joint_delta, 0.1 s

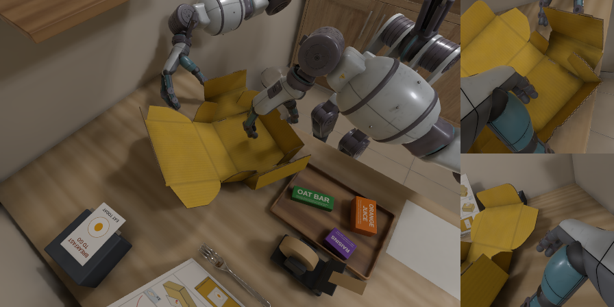R joints 37 35 -13 92 79 -59 15, 712 -215 827, -15 76 -64, 99 13 -7, 104, tips 21 -5 153, 30 120 155, 6 120 154. L joints 55 32 -51 121 34 -93 38, 562 39 845, -22 10 -97, -90 37 24, 102, tips 22 3 153, 30 -119 154, 6 -119 155. Torso joints 489. Base. Camera 901 369 1381, -28 -48 -84, -86 50 0

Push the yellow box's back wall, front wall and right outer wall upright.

R502497497500496501503499t500500500i500500500m500500500 L498502491493495513502501t500500500i500500500m500500500 B500500500
